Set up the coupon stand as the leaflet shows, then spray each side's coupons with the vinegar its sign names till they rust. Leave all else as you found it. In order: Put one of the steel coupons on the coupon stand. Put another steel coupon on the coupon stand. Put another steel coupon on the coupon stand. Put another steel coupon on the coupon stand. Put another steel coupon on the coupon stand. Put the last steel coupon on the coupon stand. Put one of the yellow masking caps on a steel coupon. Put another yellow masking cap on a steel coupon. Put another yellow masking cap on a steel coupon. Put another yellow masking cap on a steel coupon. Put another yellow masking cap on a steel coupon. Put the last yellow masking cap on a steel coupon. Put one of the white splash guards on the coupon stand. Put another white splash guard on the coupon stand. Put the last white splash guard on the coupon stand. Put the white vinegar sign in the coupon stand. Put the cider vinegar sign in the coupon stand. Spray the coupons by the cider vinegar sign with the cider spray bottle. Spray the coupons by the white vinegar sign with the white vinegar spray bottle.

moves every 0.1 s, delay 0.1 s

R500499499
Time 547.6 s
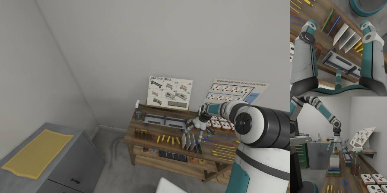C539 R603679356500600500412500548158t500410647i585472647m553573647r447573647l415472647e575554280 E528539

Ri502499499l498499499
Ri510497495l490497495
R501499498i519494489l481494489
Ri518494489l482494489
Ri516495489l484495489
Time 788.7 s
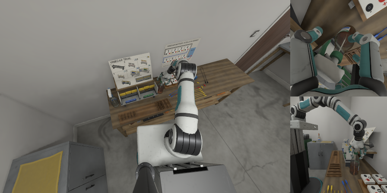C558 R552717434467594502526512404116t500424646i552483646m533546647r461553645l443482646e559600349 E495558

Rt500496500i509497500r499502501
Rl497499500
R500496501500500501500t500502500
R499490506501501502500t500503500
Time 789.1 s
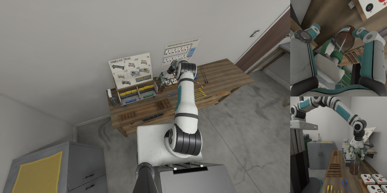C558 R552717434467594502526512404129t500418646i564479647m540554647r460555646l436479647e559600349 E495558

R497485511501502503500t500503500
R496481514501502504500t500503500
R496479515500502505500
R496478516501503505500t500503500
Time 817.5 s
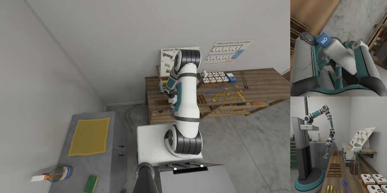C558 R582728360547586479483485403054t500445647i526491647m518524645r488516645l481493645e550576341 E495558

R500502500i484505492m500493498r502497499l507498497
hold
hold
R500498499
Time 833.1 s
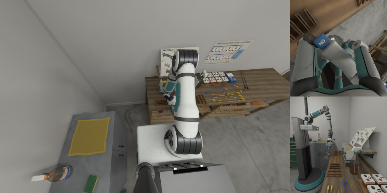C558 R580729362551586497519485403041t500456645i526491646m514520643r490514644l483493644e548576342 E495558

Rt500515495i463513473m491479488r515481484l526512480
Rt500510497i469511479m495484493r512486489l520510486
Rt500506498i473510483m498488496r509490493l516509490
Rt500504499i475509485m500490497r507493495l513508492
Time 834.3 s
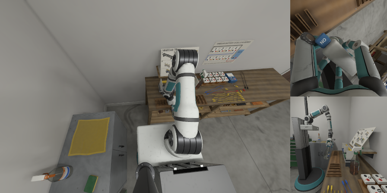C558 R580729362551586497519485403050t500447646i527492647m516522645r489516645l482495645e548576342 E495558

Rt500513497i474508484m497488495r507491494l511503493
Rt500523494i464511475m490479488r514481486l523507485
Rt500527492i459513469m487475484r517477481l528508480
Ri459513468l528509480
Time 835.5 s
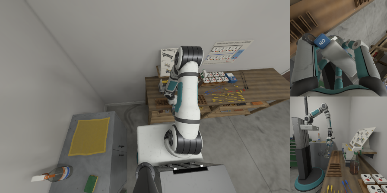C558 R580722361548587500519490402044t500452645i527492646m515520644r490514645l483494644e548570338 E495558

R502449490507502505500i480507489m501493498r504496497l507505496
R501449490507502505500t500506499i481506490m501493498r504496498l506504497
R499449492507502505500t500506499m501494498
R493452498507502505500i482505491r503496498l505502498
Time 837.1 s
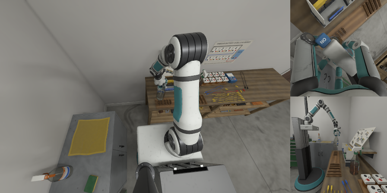C558 R541684392535593512506510401051t500447646i527492647m516522645r489516645l483495645e534548318 E495558

R484498545
R487498547501501500500
R489498548501502501500
R489500547
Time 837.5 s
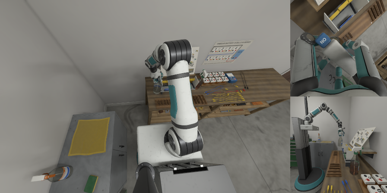C558 R534684413535593510504510401051t500447646i527492647m516522645r489516645l483495645e530559328 E495558

R490506546501501500500
R491516540501502500500
R494529530501502500500
R496539518501501500500
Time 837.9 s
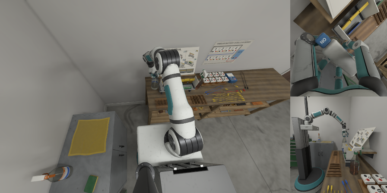C558 R529690431535593509500509400051t500447646i527492647m516522645r489516645l483495645e527575339 E495558

R499545507501501500500t500507499m502495499r501496499l504499498
R501542501501502500500
R502532499
R501519499
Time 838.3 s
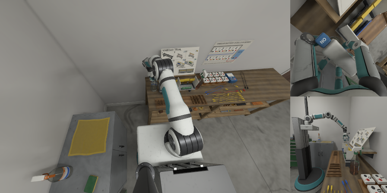C559 R528709434536593508498510400051t500446646i527492647m516522645r489516645l482494645e525592346 E495558

R501508498
R501502498
R501499499
hold
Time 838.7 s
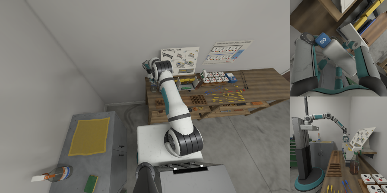C558 R528713434536593509498510401051t500446646i527492647m516522645r489516645l482494645e525596347 E495558

hold
hold
hold
hold
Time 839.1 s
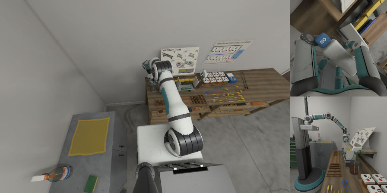C559 R528713434536593509498510401051t500446646i527492647m516522645r489516645l482494645e525596347 E495558

Ri483503492
R502498499
hold
hold
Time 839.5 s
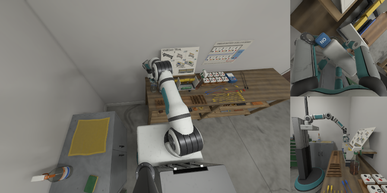C558 R528713435536593509498510401051t500446646i527492647m516522645r489516645l482494645e525596347 E495558

hold
R500502498501500500500
R500506498502500500500
R500508498
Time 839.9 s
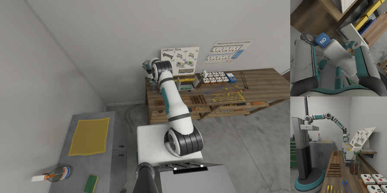C558 R528714434536593510498511401051t500446646i527492647m516522645r489516645l482494645e525596347 E495558

R501507499i483503492r501497499l504499499
R501505499
R501504499
hold
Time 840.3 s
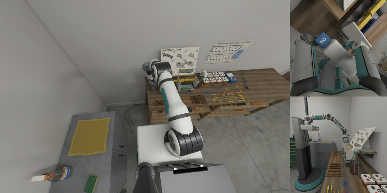C558 R528717435536593510498512401051t500446646i527492647m516522645r489516645l483494645e525599347 E495558

R501502498
hold
hold
hold
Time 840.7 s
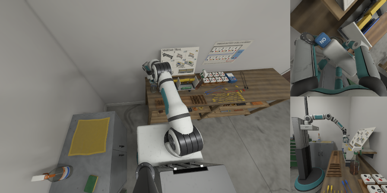C558 R528717435536593511498512401051t500446646i527492647m517522645r489516645l483494645e525599348 E495558

hold
hold
R501503498t500506499i487502494m501497500r501498499l503499499
Rt500502500i495501499m500499500r500499500l501500500
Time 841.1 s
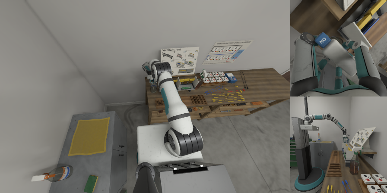C558 R528717435536593511498512401051t500446646i527492647m517522645r489516645l483494645e525599348 E495558

Rt500499500i500500501m500501500r499500500l499500500
Ri501500500r499501500
Rt500501500m501500500l498499500
Rt500501500i500500499m501501500r499502500
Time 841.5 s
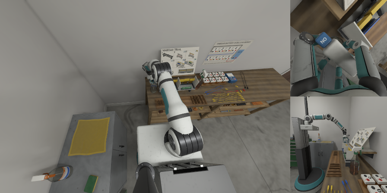C558 R528718435536593511498512401054t500443646i529491648m517523645r489517645l482494645e525599348 E495558

Rt500498500i502499499m502502500r497503500l496499500
Rt500494500i507497499m506509501r493509501l491497501
Rt500489500i516494499m510514501r489514502l484495501
Rt500488500i519493499m513518501r486518501l479494501
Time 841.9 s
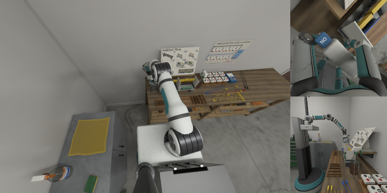C558 R528718435536593510498512401065t500440646i533490647m521528645r485522645l477492645e525599348 E495558

Rt500489500i520493500m512517501r486519501l476493501
Rt500490500i517494500m510514500r486519500l476493500
Rt500490500i514495500m508512500r487518500l477493500
Rt500490500i511496500m507510500r490514500l482494500
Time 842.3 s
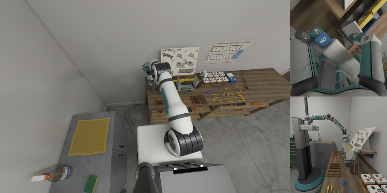C558 R528718435536593510498512401108t500426647i555482647m534547647r469544647l450484646e525599348 E495558

Rt500495500
Rt500499500r497504500
R501498499t500502500
R497491498t500503500i501500500
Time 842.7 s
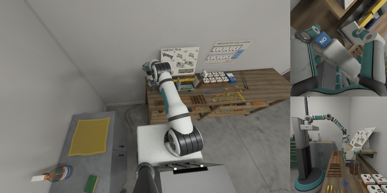C558 R528718435536593510498512401127t500419647i564479647m540554647r461554647l436479647e525599348 E495558

R492483497t500503500
R487473496t500503500
R484467495t500503500
R483463494t500503500
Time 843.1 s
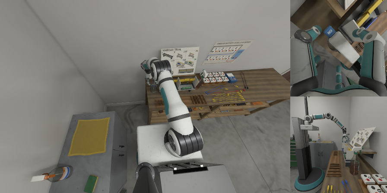C558 R524710434536593511498512401125t500423647i564479647m540555647r461554647l436479647e523595346 E495558

R484463492t500503500
R489462487t500503500
R494460482t500503500
R498460477t500503500
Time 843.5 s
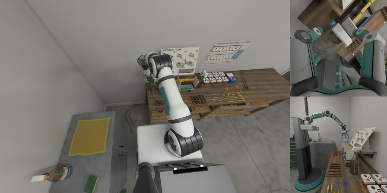C558 R518694430536593511498512401123t500426647i564479647m540555647r461555647l436479647e521583341 E495558

R502463475t500503500
R503472479t500503500
R503482486
R502490493t500502500
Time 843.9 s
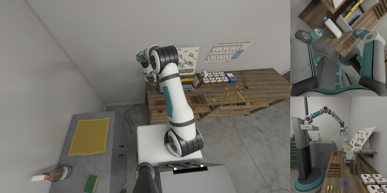C558 R517680421536593511498512401120t500430647i564479647m540555647r461555647l436479647e522568333 E495558

R502495496
hold
Rt500501500
hold
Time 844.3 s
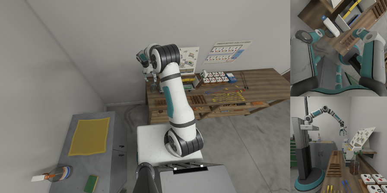C558 R517679420536593510498512401119t500431646i564479647m540555647r461555647l436479647e522565331 E495558

hold
hold
hold
hold
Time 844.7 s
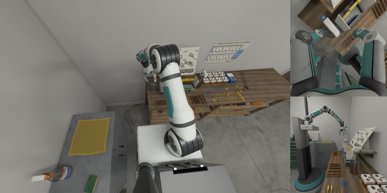C558 R517679420536593510498512401119t500432646i564479647m540555647r461555647l436479647e522565331 E495558

hold
hold
hold
hold
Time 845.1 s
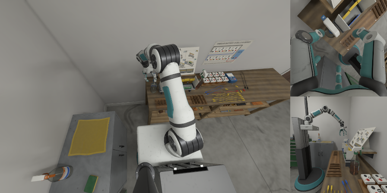C558 R518679420536593510498512401119t500432646i564479647m540555647r461555647l436479647e522565331 E495558

hold
hold
hold
hold
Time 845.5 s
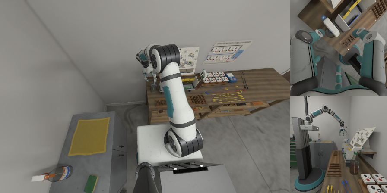C558 R518679420536593510498512401119t500432646i564479647m540555647r461555647l436479647e522565331 E495558

hold
hold
hold
hold
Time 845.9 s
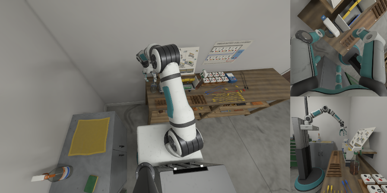C558 R518679420536593510498512401119t500432646i564479647m540555647r461555647l436479647e522565331 E495558

hold
hold
hold
hold
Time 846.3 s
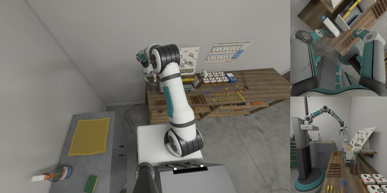C558 R518679420536593510498512401119t500432646i564479647m540555647r461555647l436479647e522565331 E495558

hold
hold
hold
hold
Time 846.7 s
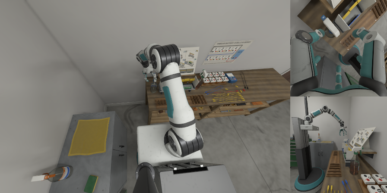C558 R518679420536593510498512401119t500432646i564479647m540555647r461555647l436479647e522565331 E495558

hold
hold
hold
hold
